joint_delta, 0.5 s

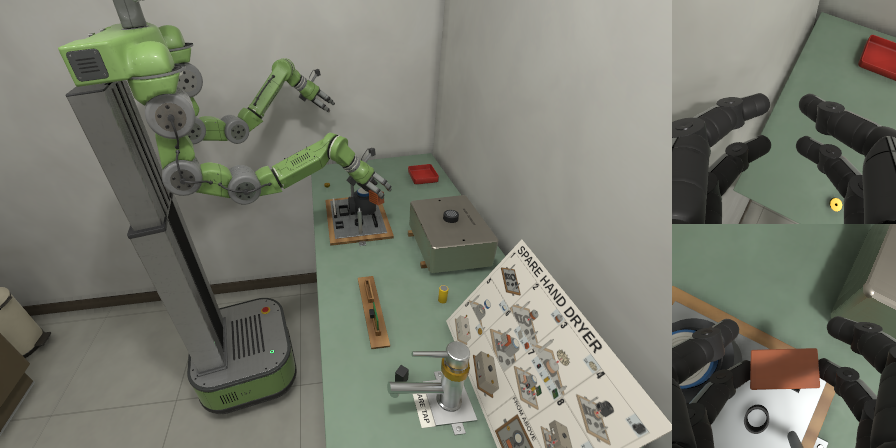R joints -7 -8 58 56 23 -80 101, 663 -125 148, 61 7 -79, 28 -95 13, 64, tips 19 -40 146, 18 40 147, -18 32 147, -18 -31 147. L joints 20 -10 71 70 38 -104 116, 621 373 320, 69 14 -71, 20 -98 0, 21, tips 19 18 147, 18 -18 146, -18 -18 147, -18 18 147. Torso joints 781. Base. Camera 260 -1183 807, 18 80 -58, 96 -27 -8

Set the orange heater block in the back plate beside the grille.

R496501500499497499504501t500500500i500500500m500483496r500518496 L505502498498503502497501t500499500i500500500m500499500r500499500 B500506503
